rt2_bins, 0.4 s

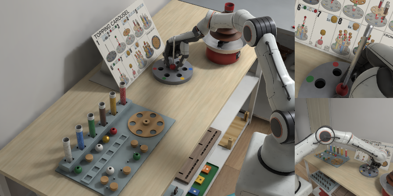R 641 -421 43, 4 36 -93, 99 -14 -1, 15, tips 22 41 176, 22 93 177, 9 61 102, -14 58 91, -30 56 82. Base. Camera 115 1178 1290, 29 -70 -66, -92 -39 0

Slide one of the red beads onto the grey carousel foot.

0 128 127 148 128 128 128 220 128 128 128 128 128 128 128 128 128 128 128 128 128 128 128 128 128 128
